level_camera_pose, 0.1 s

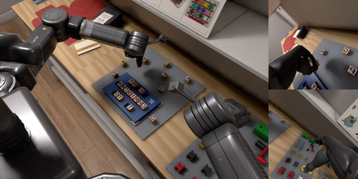R 167 580 300, 0 100 0, 77 0 63, 96, tips 15 -12 123, 21 106 124, 4 106 125, -13 107 122, -28 104 102. L -61 745 726, 0 100 0, 25 0 -97, 8, tips 15 -30 125, 15 -62 126, 6 -44 66, -10 -40 59, -21 -40 53. Base. Camera 1612, -9 79 61, 99 11 0
R542645325500600500577500563096t500500500i500500500m500500500r500500500l500500500 L485686431500600500525500403008t500500500i500500500m500500500r500500500l500500500 B500500500

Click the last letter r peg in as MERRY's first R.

L484686422500600500486500401000t501490497i501510497m500500497r500499499l500499498
